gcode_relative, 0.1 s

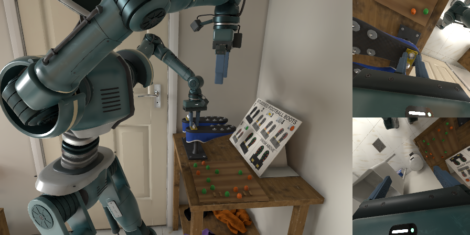R 413 52 487, 0 0 -100, 0 100 0, 110. L 257 479 179, 0 0 -100, -85 -52 0, 21. Base. Camera 475 -613 583, -26 91 -32, 96 28 2

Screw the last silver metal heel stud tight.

T2 G91 G1 X0.6 Y-0.5 Z-2.6 A0.1 B-0.1 C0.3 S21.0
